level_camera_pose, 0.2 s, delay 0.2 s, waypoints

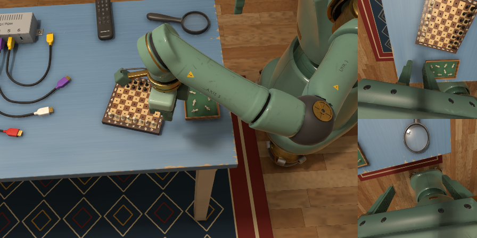R 134 686 735, 0 100 0, -6 0 100, 110. L -36 702 393, 1 100 0, 21 0 98, 25. Camera 1600, -2 88 47, 100 2 0
R533671434500600500494500600110 L491675348501600500521500598025

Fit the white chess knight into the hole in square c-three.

R533672434500600500494500600110 L470681354500600500521499598016
